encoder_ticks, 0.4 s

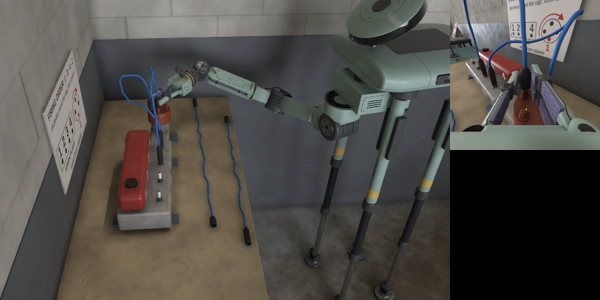R joints 78 73 -58 72 -53 59 -57, 841 -319 205, 80 58 -14, 58 -81 0, 21. Torso joints 580. Base. Camera 1009 1198 1091, -22 -77 -60, -96 27 2
2935,2883,1384,2870,1447,2725,1398,21,580,0,0,2048

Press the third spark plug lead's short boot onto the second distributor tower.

2936,2879,1383,2873,1445,2723,1396,0,580,0,0,2048
